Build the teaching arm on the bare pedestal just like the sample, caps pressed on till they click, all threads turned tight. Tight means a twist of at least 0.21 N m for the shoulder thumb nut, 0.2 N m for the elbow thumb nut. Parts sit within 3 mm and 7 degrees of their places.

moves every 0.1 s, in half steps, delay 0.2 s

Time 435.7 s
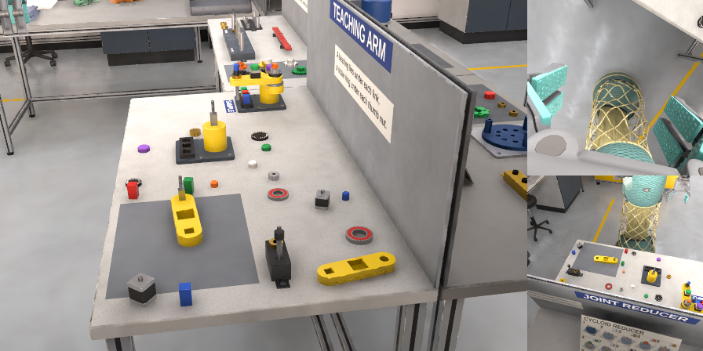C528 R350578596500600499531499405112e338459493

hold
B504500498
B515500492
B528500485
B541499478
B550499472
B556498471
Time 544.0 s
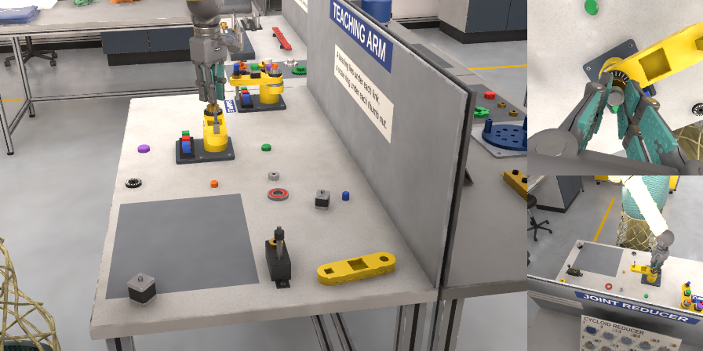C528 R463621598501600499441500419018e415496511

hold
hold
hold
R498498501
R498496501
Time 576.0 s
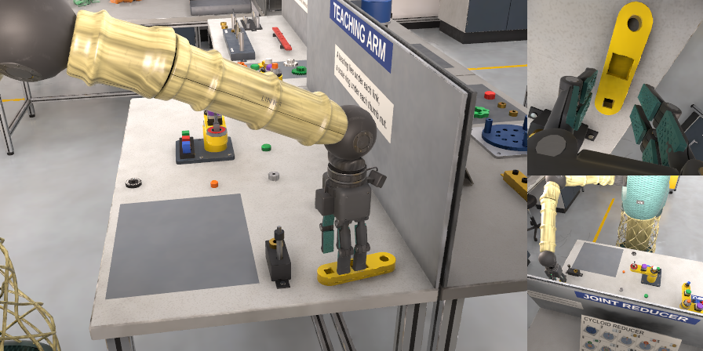C528 R532647463500600500533500405055e430538423

R498508506
R498518506
R500528506
R501532504
R499528502
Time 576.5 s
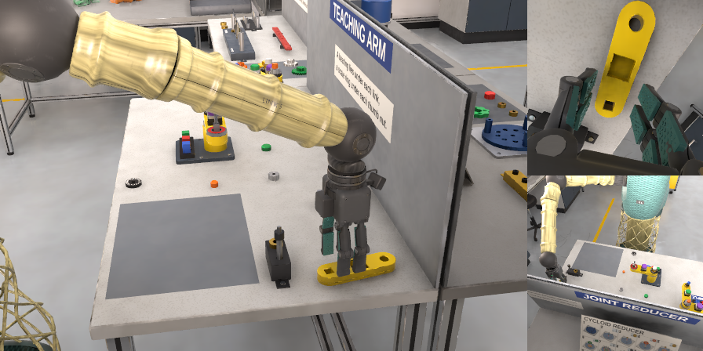C528 R532650464500600499533499405055e432540425

R498516499
R500506500
hold
hold
hold
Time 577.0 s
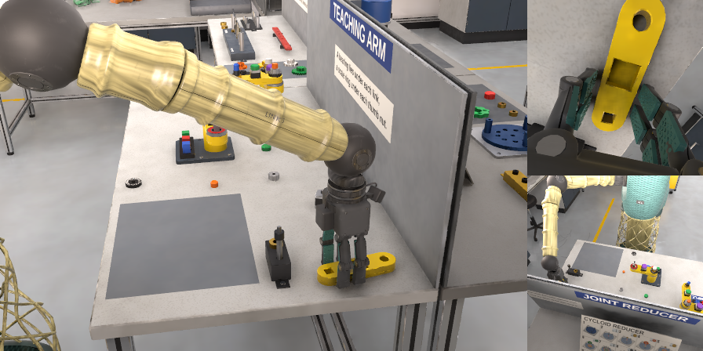C528 R532655464500600499533499405055e432542425

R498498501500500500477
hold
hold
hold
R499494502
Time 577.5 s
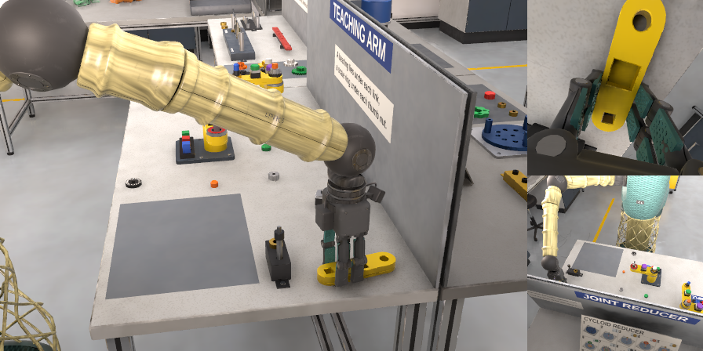C528 R532655464500600500533500405042e432542425

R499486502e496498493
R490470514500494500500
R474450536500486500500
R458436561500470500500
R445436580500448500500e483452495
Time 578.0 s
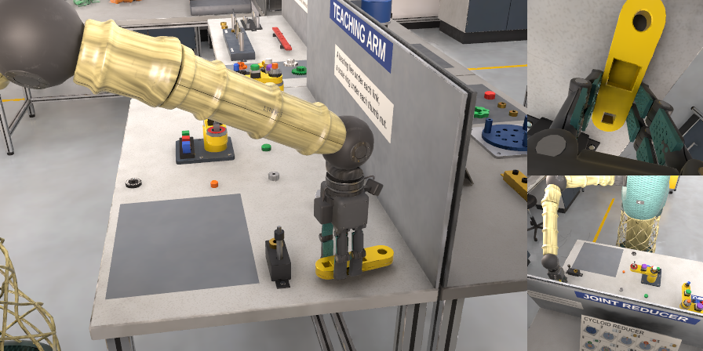C528 R530649467500600500537500407042e431537424

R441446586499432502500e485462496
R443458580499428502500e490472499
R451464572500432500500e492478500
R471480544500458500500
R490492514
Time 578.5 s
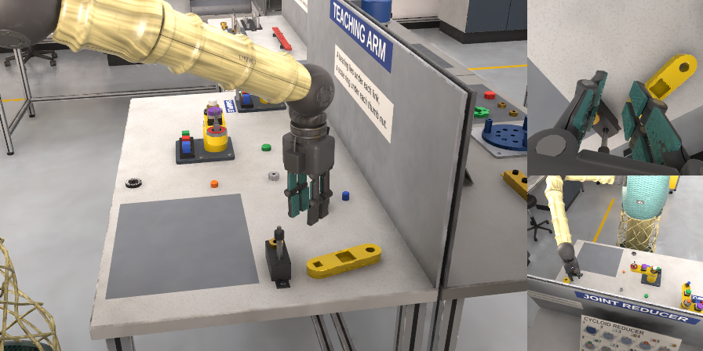C528 R515636489501600499583499444032e427527423

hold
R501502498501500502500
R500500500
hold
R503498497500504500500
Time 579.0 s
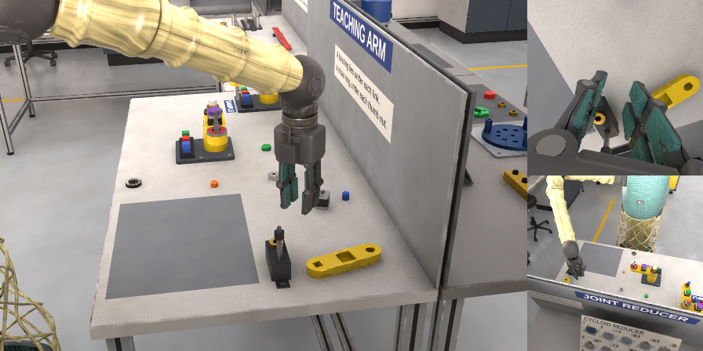C528 R514635490500600500586500449032e427526423

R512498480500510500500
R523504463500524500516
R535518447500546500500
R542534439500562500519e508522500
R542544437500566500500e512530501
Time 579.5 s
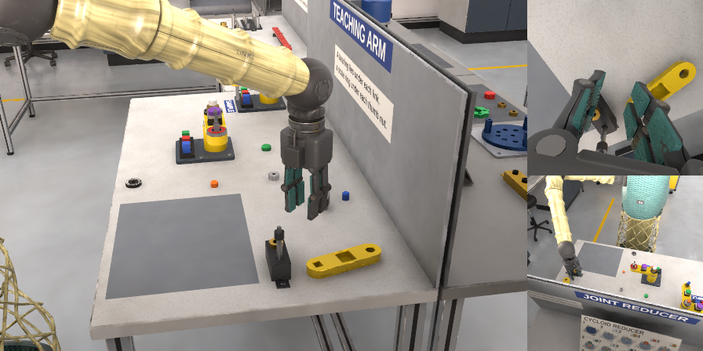C528 R518636483500600500574500433048e427528423

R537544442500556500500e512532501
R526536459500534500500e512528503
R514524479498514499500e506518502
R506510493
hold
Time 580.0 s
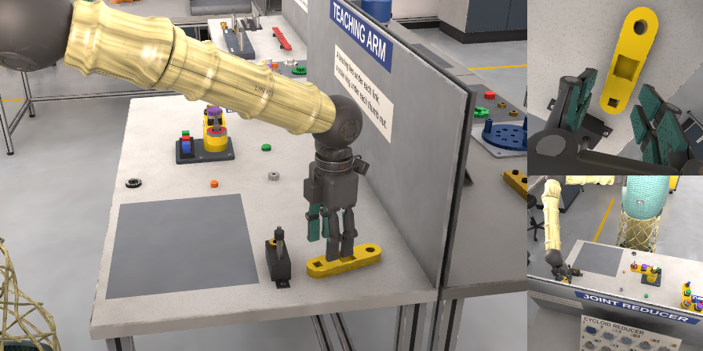C528 R527646470499600500541501409055e430535423

R498498501500500500500
hold
R499504502
R498512501
R498522501
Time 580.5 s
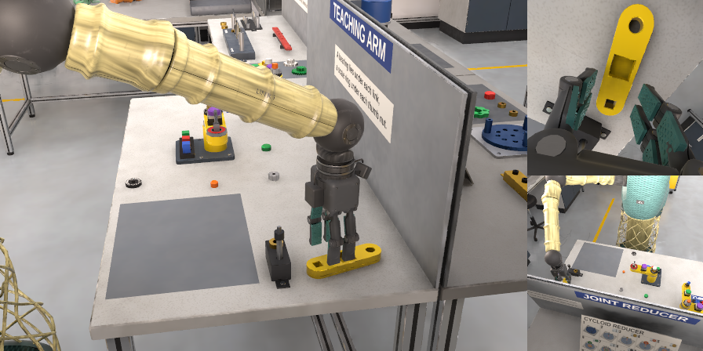C528 R527647469499600500540500409055e430536423

R498530501
R500532500
R500524500501500498500
R499514502
hold
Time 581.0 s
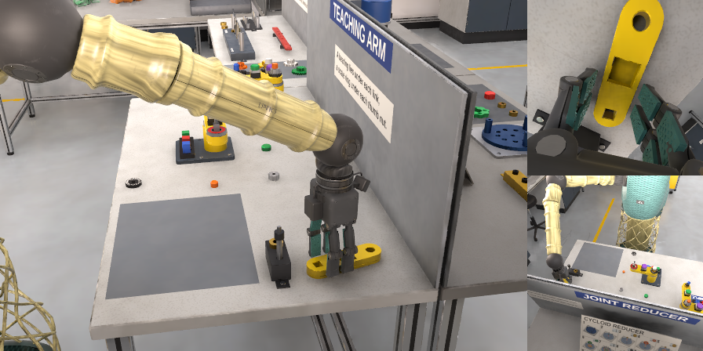C528 R527654469499600500541500409055e431539425

hold
R500500500500500500477
hold
hold
hold
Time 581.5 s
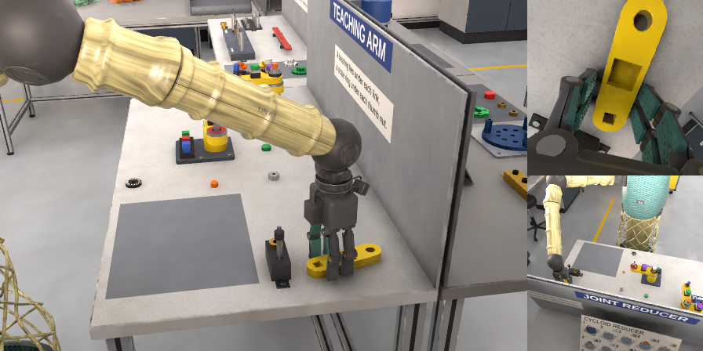C528 R527656469500600500541500409041e432540425

hold
R498490501
R496480505
R483460524500490500500
R466440549500476500500e485460494
R454430570500456500500e483456495
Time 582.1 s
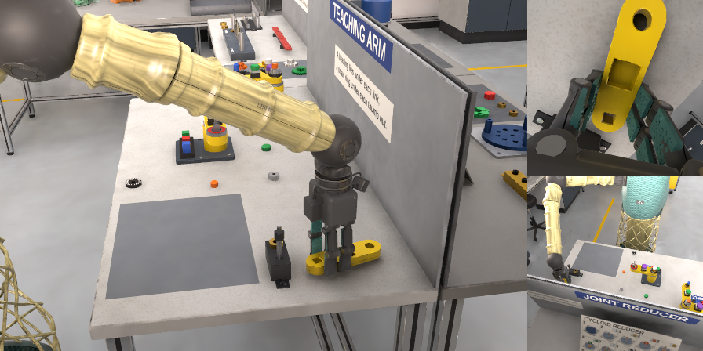C528 R526652471500600500543500410042e431536424

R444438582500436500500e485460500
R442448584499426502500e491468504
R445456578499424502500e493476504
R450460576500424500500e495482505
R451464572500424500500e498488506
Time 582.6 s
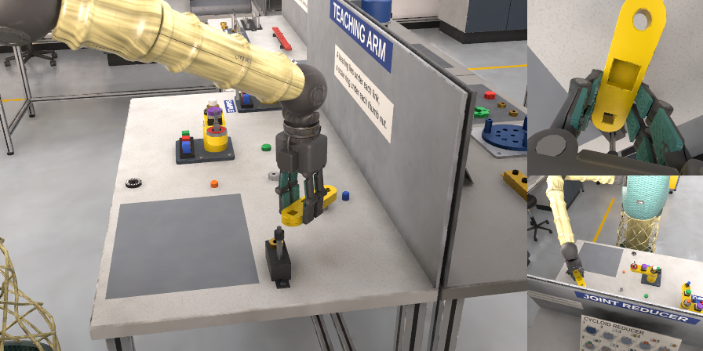C528 R511636492500600499586500449042e427526424

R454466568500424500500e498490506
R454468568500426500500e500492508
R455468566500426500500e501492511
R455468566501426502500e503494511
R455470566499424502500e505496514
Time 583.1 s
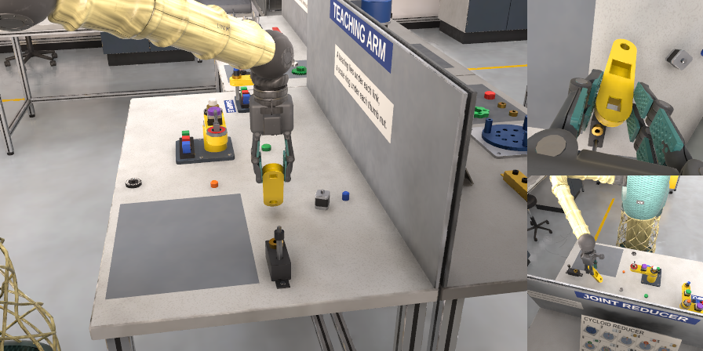C528 R498627511501600499598499519042e426522426

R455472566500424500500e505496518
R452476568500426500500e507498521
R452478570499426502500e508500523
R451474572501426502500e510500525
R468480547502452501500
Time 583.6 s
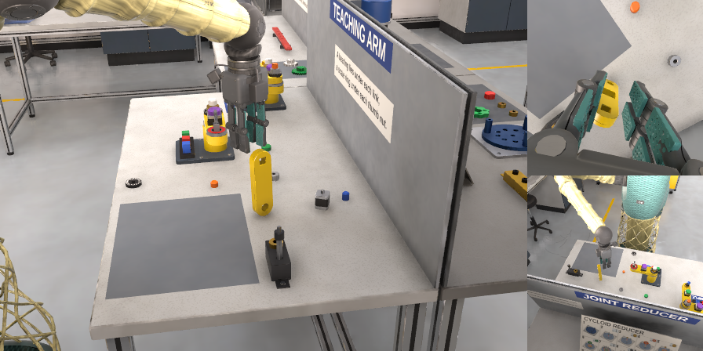C528 R486619530501600499561500579032e428521432

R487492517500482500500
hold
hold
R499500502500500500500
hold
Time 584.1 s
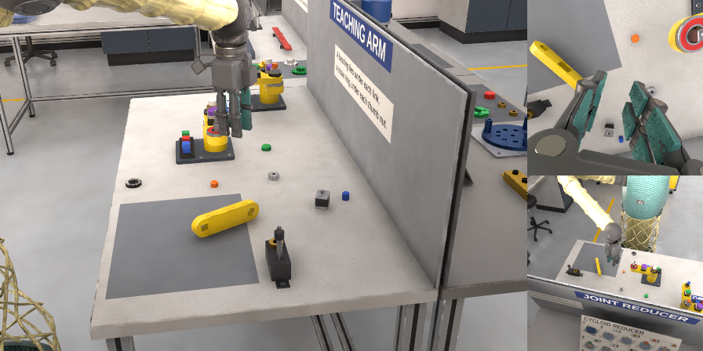C528 R481616536500600500542500591032e429521434

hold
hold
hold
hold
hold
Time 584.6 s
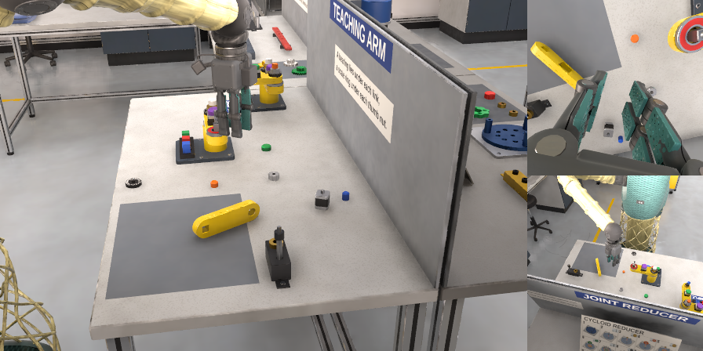C528 R481616536500600500542500591032e429521434

R496500482500512500500
R491502464500528500500
R489510456500548500500
R489518458500564500500e485490473
R492524462500572500500e488494476
R493524465499574502500e488490484
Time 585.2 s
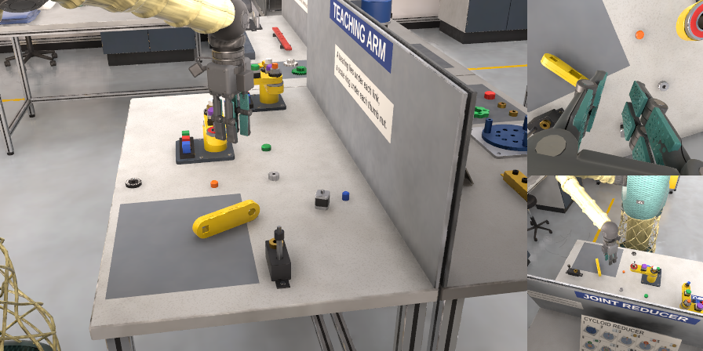C528 R480618528501600500565500576032e425518429

R493522465499572502500e487486488
R492520469500572500500e489486489
R491520471500572500500e489486489
R491522471500572500500e489486493
R494524469500574500500e489486495
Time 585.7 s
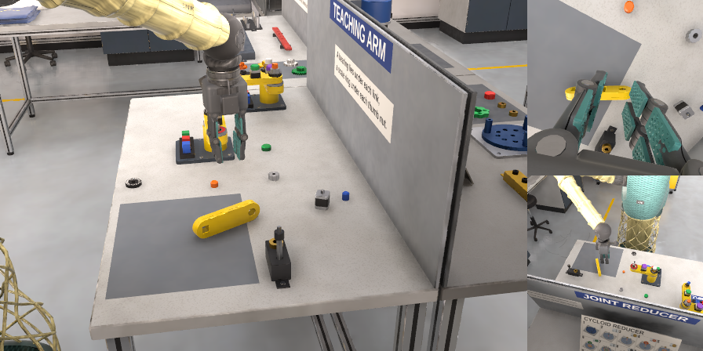C528 R478624519500600500599500516032e422515425

R494524469500574500500e491486495
R492526469499572502500
R492530469500572500500
R492536467500572500500e492490498
R492538467502568501500e495496495
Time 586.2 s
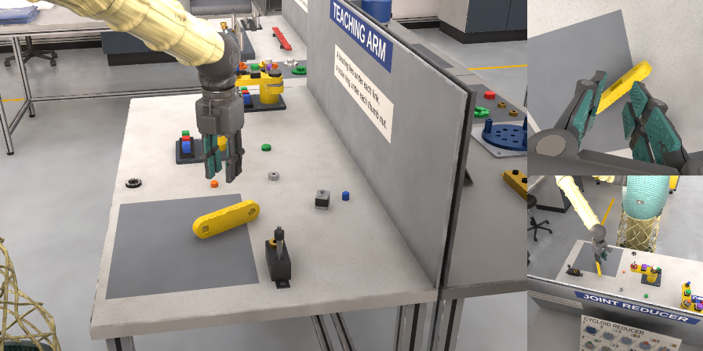C528 R476631511499600500589500455032e420512424

R495538474500544500500e501502498
R496532484500516500500
R497520495500504500500
hold
hold
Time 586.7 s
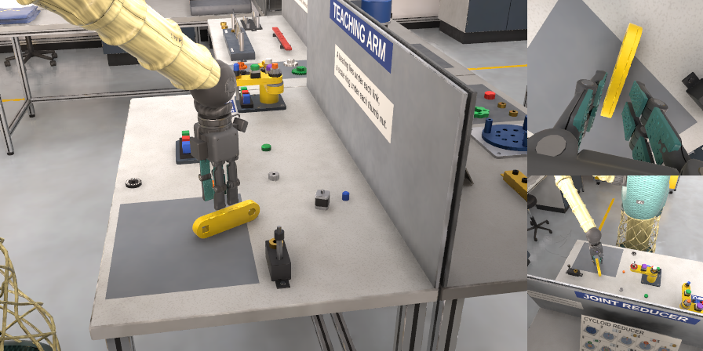C528 R474641503500600501558501419032e419512423

R500508500
R500520500498500499500
R500530500
R499534502
R499530502
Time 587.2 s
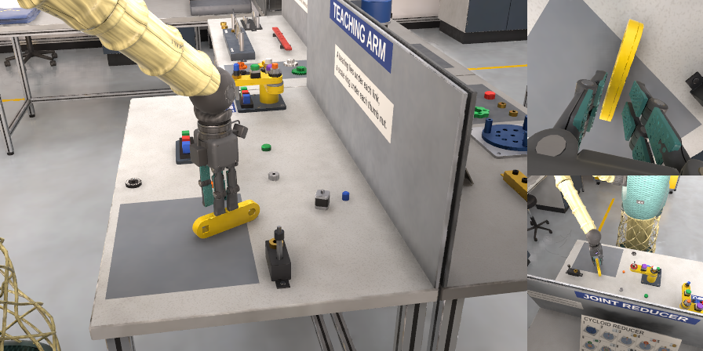C528 R474644503500600500558500419032e421513425

R500520500
hold
hold
hold
R499500502500500500481
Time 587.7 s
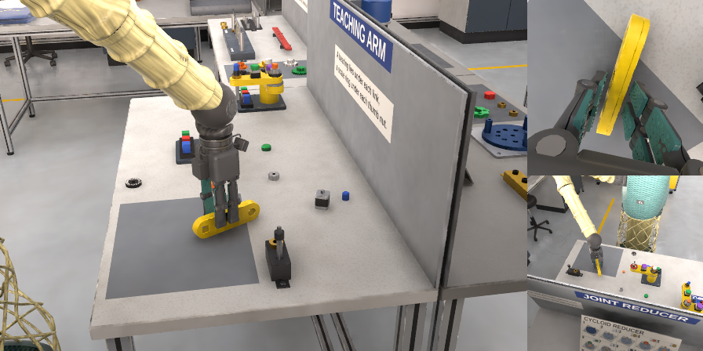C528 R474650503500600500558500418032e423515427

Re501506496
hold
hold
hold
hold
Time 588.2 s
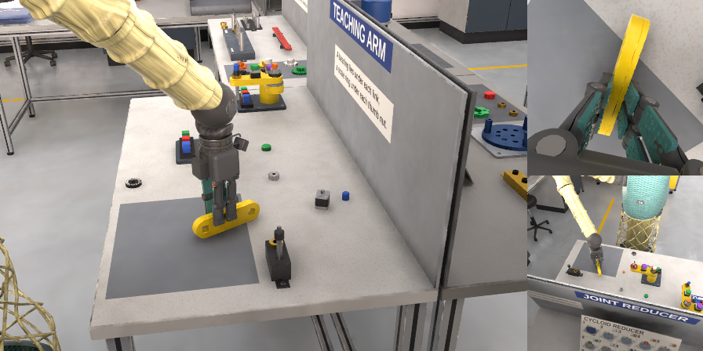C528 R474650503500600500558500419018e423515426

R501498498507500506495
R504498493517500513500
R508500488528500520500
R508500486532500521500
R508500488532500521500
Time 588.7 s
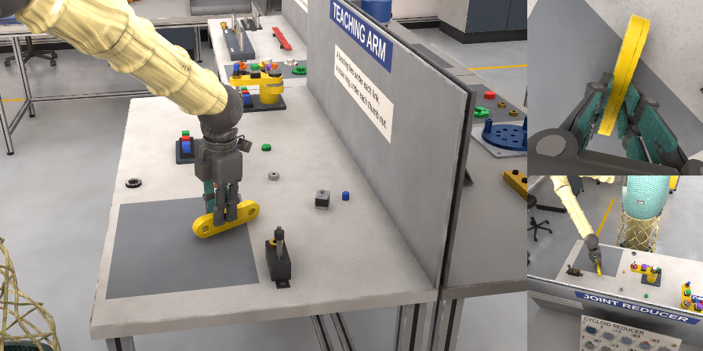C528 R475650502491599511557514419018e422523416

R507500489530500521500e490578437
R509502490530500521500e490578445
R509504488530500521500e490574454
R506502491524500517514
R503502497
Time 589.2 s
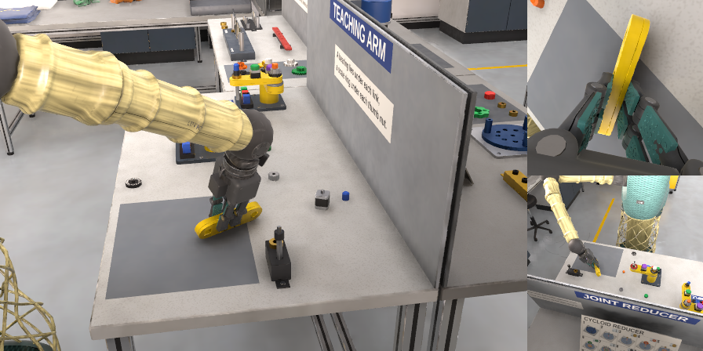C528 R477650499472588538551547428018e419543400

hold
hold
hold
hold
hold
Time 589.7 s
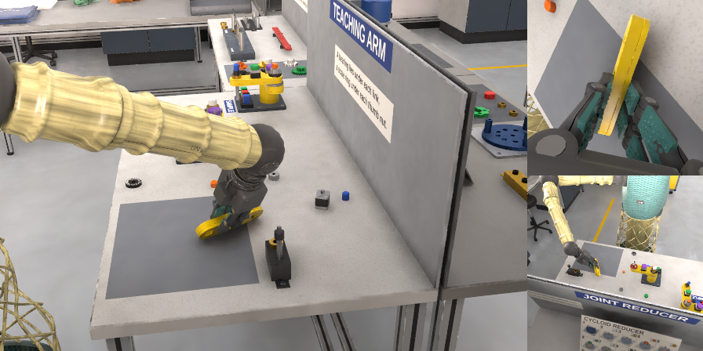C528 R478650498469585543549553431018e419547399

hold
R498500501495500496510
R498502501485500488500
R499504502474500482510
R499506504470500479500
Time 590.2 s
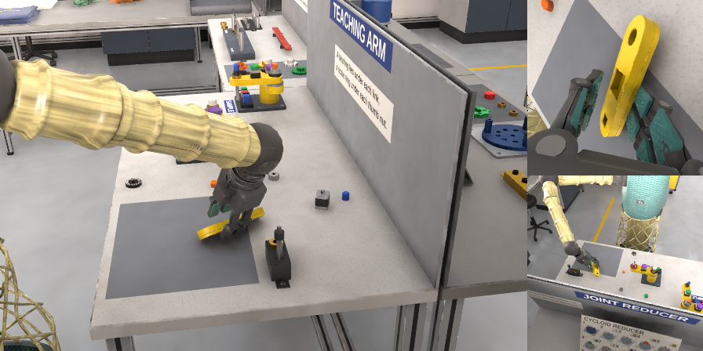C528 R478651498472588538551547428042e419543400

R499508504470500479506
R499512502470500479500e513438558
R501512498470500479500e513442559
R503512497474500482500
R503508497479500486500
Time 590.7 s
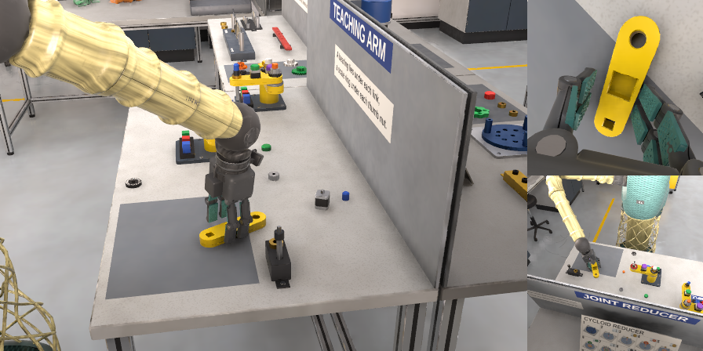C528 R478654498489598515557519420057e422530411

R501506496484500489500
R503502497489500493500
hold
hold
hold
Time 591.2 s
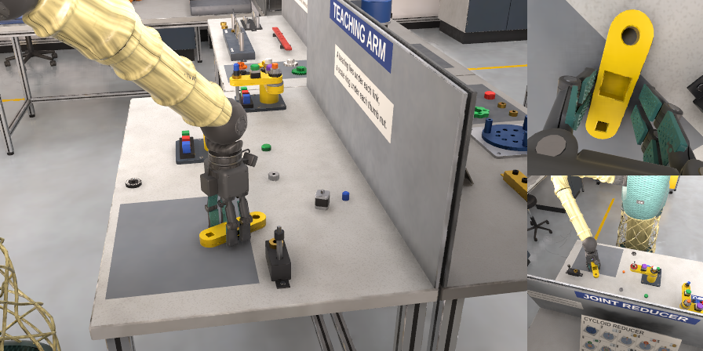C528 R479655497499600499558500419057e424520424

hold
hold
R498502501
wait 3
R496498505
R492498506500498500500
R495498505
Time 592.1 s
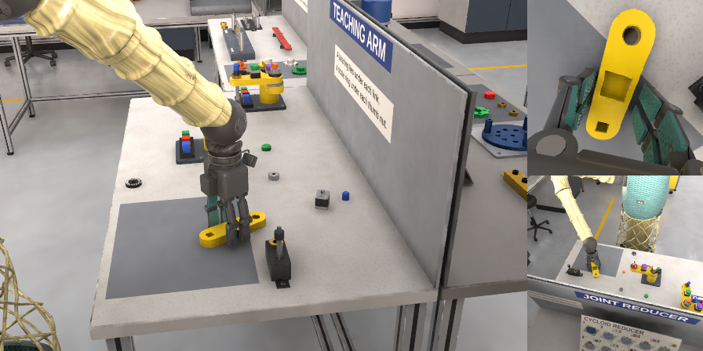C528 R478656497499600499558500419057e424520424

hold
hold
hold
R499500502500500500471
hold
hold
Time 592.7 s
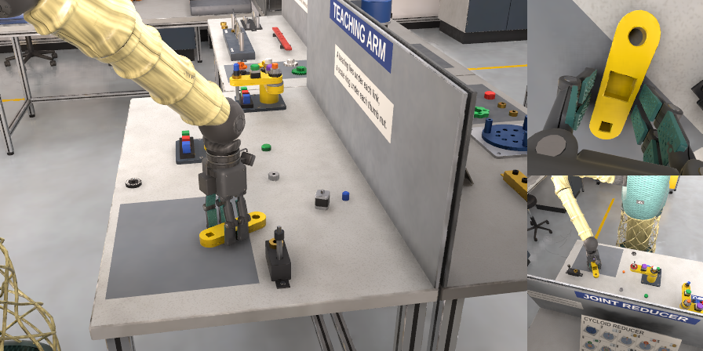C528 R477656498499600499559500419057e424519424

hold
hold
hold
R498494499
R498486499
R497466512500490500500
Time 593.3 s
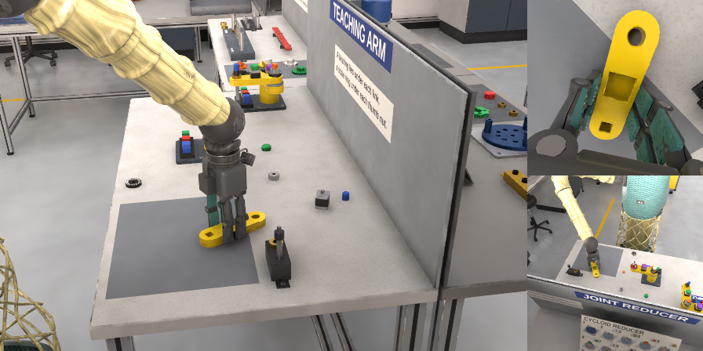C528 R477655498499600499559500419042e424519424

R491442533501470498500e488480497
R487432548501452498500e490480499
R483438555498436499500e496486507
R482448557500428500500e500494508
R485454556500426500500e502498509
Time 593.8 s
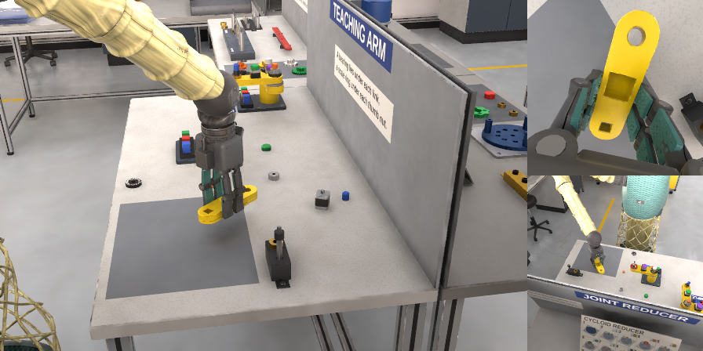C528 R475641507500600499583499444042e422514425

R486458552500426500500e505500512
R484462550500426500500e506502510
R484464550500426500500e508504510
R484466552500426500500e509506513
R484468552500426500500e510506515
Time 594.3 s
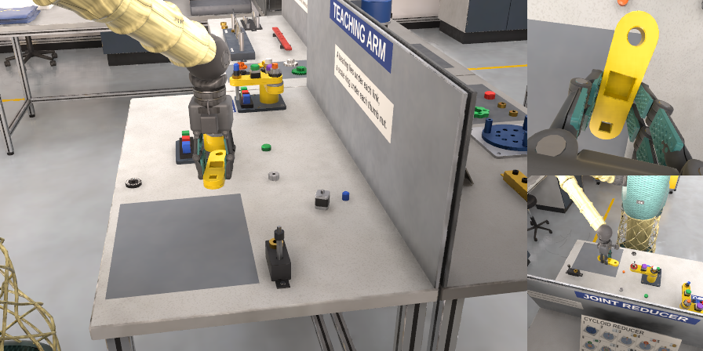C528 R471631520501600499600499505042e422514427

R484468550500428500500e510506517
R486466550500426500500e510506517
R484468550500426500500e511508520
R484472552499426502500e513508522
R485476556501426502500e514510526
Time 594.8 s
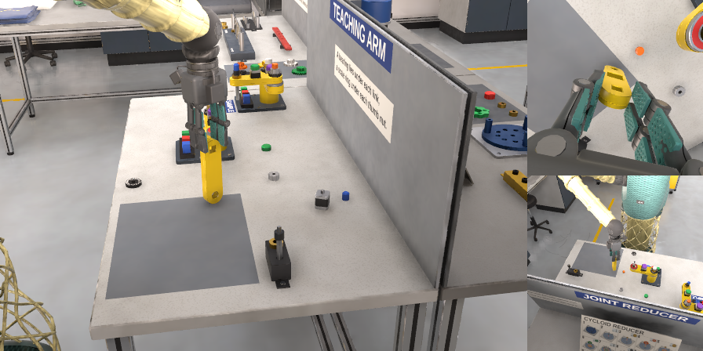C528 R467621534501600499572499569034e425515431

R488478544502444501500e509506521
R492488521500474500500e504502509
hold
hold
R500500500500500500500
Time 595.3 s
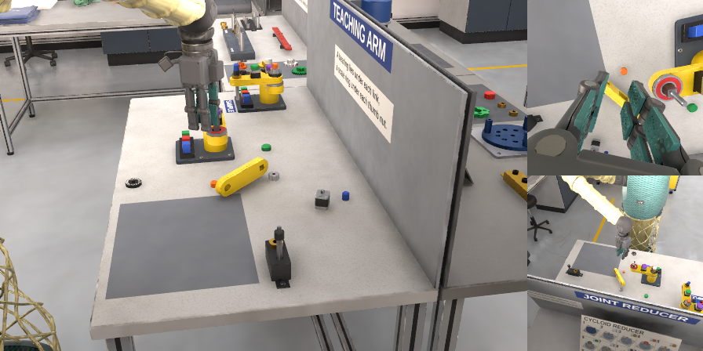C528 R464616544501600500533500594028e427516437

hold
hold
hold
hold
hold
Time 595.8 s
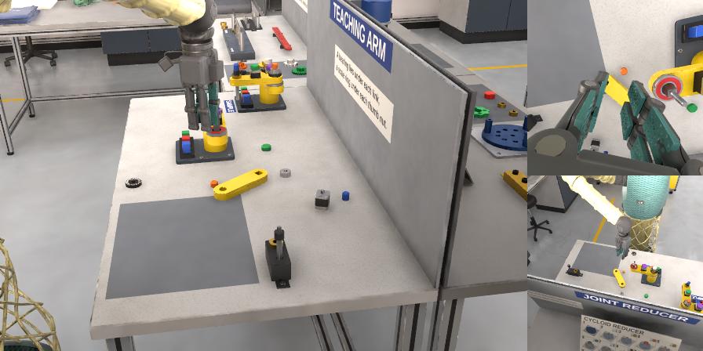C528 R464616544501600500533500594028e427516437

R505508495498492493500
R513518491496482484504
R515526492494474476500
R514528494492466467506e496488505
R510528492495464464500
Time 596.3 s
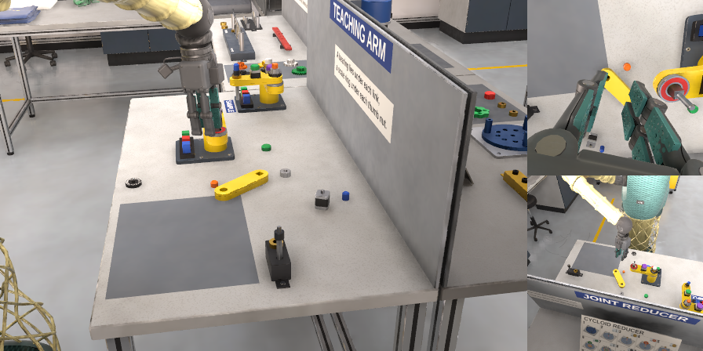C528 R466620542511599498521500598032e427515438

R510528492497464464504
R510528494499462465500
R509526496501462465504e496508478
R509524496506464464500e499522465
R507524496509464465505e499532456
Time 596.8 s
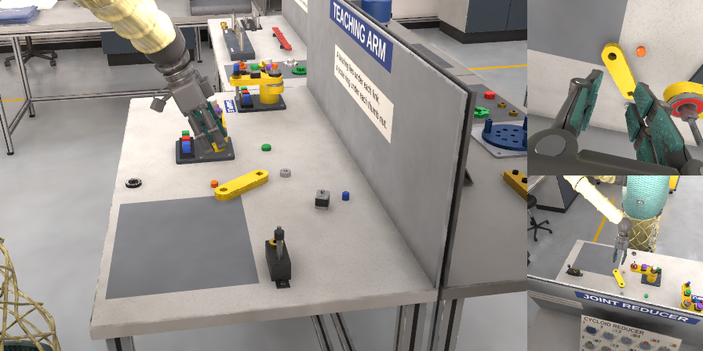C528 R469628541543590505486501599046e426514436

R507524496511462466500e501546444
R507526496511462466500e501566434
R509526496515464467500e499584421
R507528496516466471500e494594415
R505520495514474479500e491576433
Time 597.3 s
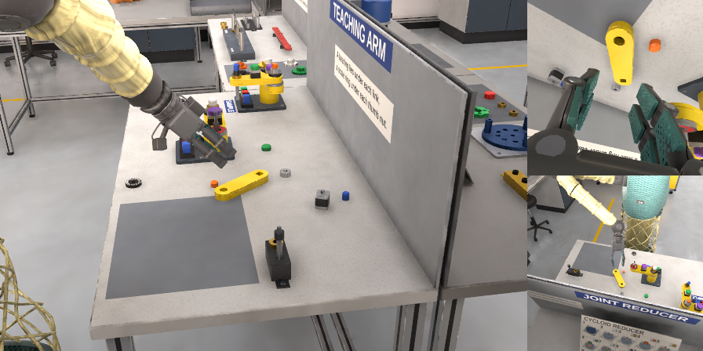C528 R471634540563571533453501588051e426528420

R503514497509484488503
R502510501506490491500e494544467
R501510502506492493500e493562459
R502508499506490493500e488576453
R501510498506490493500e484594446
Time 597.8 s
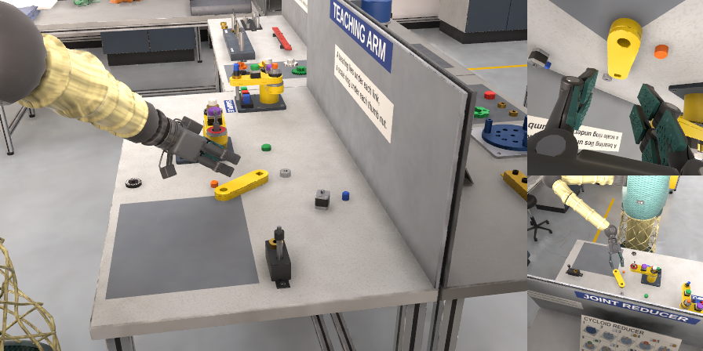C528 R472638540564560548440501580054e424541410

R500508500506490493500e476614442
R503510497506492491500e469622440
R506516493506492493500
R506520493506492493500
R505520497e462624463
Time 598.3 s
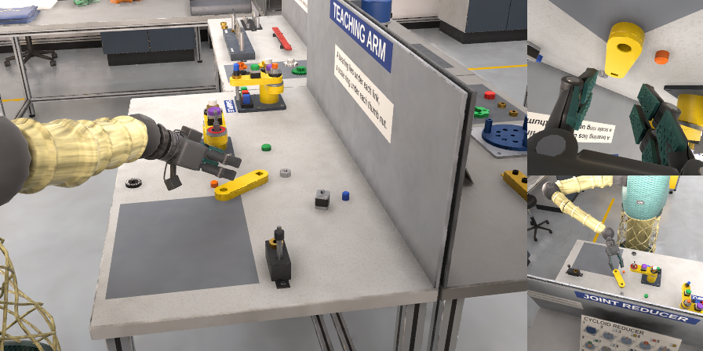C528 R473642539563553557433500574054e418570394

R504516495503498497500e471588476
Re488530491
R499500502
hold
hold
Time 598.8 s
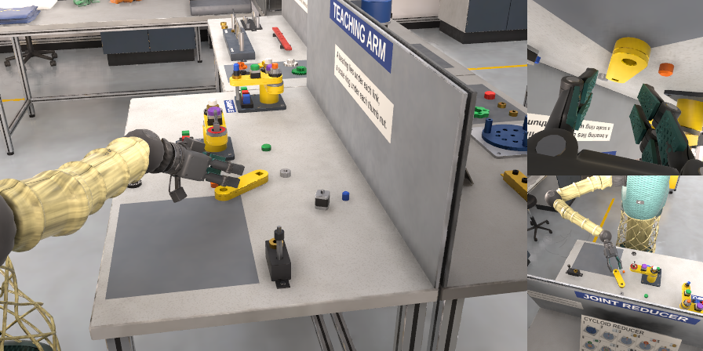C528 R474644538563550560431501572054e413586389

hold
hold
hold
R499510502e496520499
R501520504e494536498
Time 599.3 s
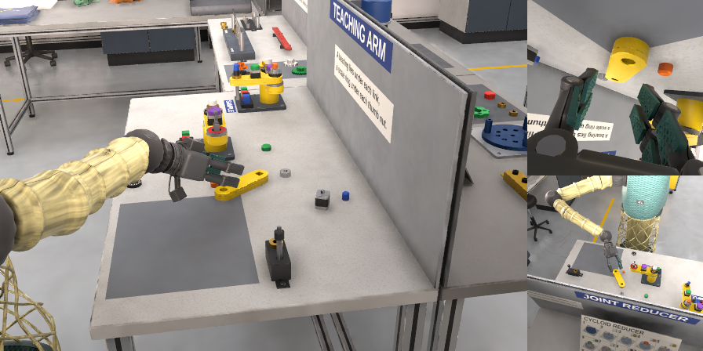C528 R474644538563550560431501572054e413586389

R501530502e490550499
R499532502e484560498
R498526501e484552498
R498518499500498500500e488536499
R500510500e492520498
